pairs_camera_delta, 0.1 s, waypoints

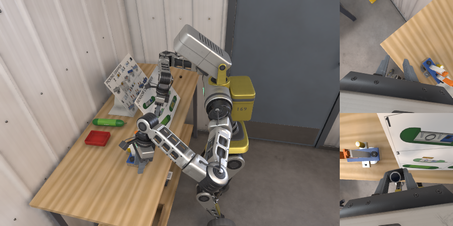R -69 -7 1342, -21 82 53, 9 -52 85, 37. L -122 210 945, -22 84 50, -40 -54 74, 38. Base. Camera 1883, -7 -77 -63

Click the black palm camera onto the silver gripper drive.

R: position x=+0 y=+0 z=+1 rotation rx=+0.2 ry=-0.4 rz=-0.2 grip=-37 | L: position x=+0 y=+0 z=+0 rotation rx=+0.0 ry=+0.5 rz=-0.1 | base forward=+0 left=+0 turn_left=+7.3
